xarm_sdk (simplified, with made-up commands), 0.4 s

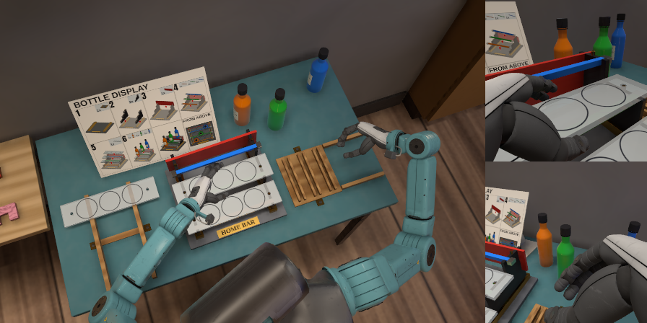R 424 -429 270, 1 64 -77, 100 -1 0, 21, tips 15 29 125, 21 64 125, 5 64 125. L 482 -76 112, -9 -66 -75, -95 27 -13, 80, tips 22 -36 124, 24 -129 111, 2 -133 117. Base. Camera 32 51 1493, 35 -15 -93, -37 -93 1
right.set_servo_cartesian([424.0, -428.7, 269.8, 179.9, -40.1, 89.3])
right.set_gripper_position(182)
right.move_thumb(15.1, 28.7, 124.7)
right.move_index(21.1, 64.2, 125.4)
right.move_middle(4.6, 64.4, 125.4)
left.set_servo_cartesian([482.1, -76.1, 112.3, -170.3, -40.7, -112.0])
left.set_gripper_position(706)
left.move_thumb(22.1, -36.2, 123.5)
left.move_index(23.9, -129.0, 111.1)
left.move_middle(1.9, -132.8, 116.6)
base.move(0.0, 0.0, 0.0)

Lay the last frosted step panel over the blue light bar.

right.set_gripper_position(178)
right.move_thumb(15.3, 28.7, 124.8)
right.move_index(21.6, 64.3, 124.8)
right.move_middle(4.7, 63.6, 124.6)
left.set_servo_cartesian([482.1, -76.1, 111.3, -170.3, -40.6, -112.5])
left.set_gripper_position(824)
left.move_thumb(18.9, -22.1, 124.8)
left.move_middle(3.4, -132.7, 117.6)
